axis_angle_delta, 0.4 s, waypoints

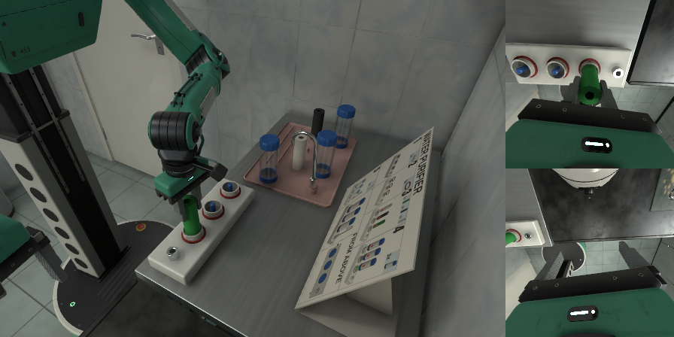R 465 -433 1065, 0 0 -100, 0 -100 0, 110. L 484 -100 927, 0 0 -100, -25 -97 0, 37. Base. Camera 798 -483 1429, -30 72 -63, 93 38 -1

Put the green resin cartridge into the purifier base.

right position: 0.0 0.0 0.0; rotation: -0.86 0.51 -0.02 0.1
left position: 0.0 0.0 -0.1; rotation: 0.99 -0.12 -0.12 0.2; gripper: 5.6
